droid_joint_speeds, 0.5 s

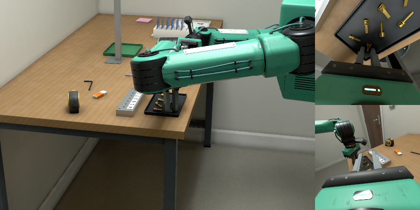R joints 28 56 -37 111 -40 38 -75, 554 -162 951, 26 96 -2, 96 -26 -7, 27. L joints 81 24 -95 106 -96 89 40, 492 46 819, -8 8 -99, -68 -74 0, 19. Torso joints 570. Camera 9 1623 1534, 29 -87 -39, -95 -32 1

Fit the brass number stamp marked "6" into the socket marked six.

[0.00, 0.00, 0.00, 0.00, 0.00, 0.00, 0.00, 0.76, 0.01, 0.00, 0.01, 0.00, 0.02, 0.01, 0.00, 1.00, 0.000]
